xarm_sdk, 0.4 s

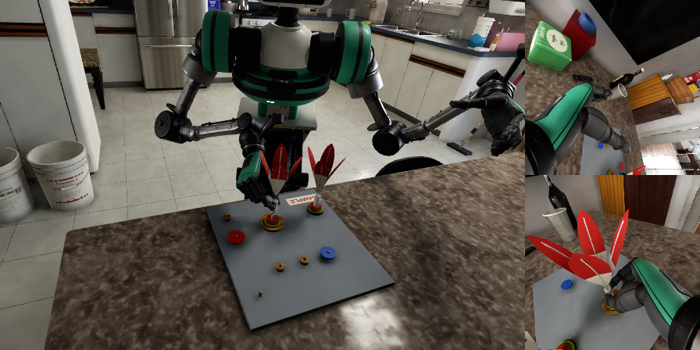R 468 -8 75, 37 60 -71, 84 -54 -1, 4, tips 15 32 124, 17 57 126, 7 45 63, -10 43 56, -22 42 51. L 480 381 333, 43 -90 -9, -87 -44 23, 96, tips 15 12 123, 21 -106 124, 4 -106 125, -13 -107 122, -28 -104 102. Camera 1073 -42 541, -84 1 -54, -4 100 7
right.set_servo_cartesian([467.5, -7.5, 75.5, -179.4, -45.0, 57.2])
right.set_gripper_position(35)
right.move_thumb(15.0, 32.2, 124.0)
right.move_index(16.7, 57.0, 125.9)
right.move_middle(6.8, 45.1, 63.1)
right.move_ring(-10.0, 43.2, 55.7)
right.move_little(-21.8, 41.6, 50.6)
left.set_servo_cartesian([480.3, 381.5, 332.8, 111.1, -75.6, 5.4])
left.set_gripper_position(850)
left.move_thumb(15.0, 12.0, 123.1)
left.move_index(21.1, -105.6, 124.2)
left.move_middle(4.0, -106.2, 125.3)
left.move_ring(-12.6, -106.9, 121.5)
left.move_little(-28.1, -104.4, 102.2)

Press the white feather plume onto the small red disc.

right.set_servo_cartesian([467.7, -7.8, 69.5, -177.9, -44.8, 56.1])
right.set_gripper_position(0)
right.move_thumb(18.0, 42.2, 121.0)
right.move_index(17.9, 46.1, 122.0)
right.move_middle(6.8, 45.2, 63.0)
right.move_ring(-10.3, 42.6, 55.7)
right.move_little(-21.4, 41.7, 50.6)
left.set_servo_cartesian([480.4, 381.4, 332.5, 111.0, -75.6, 5.4])
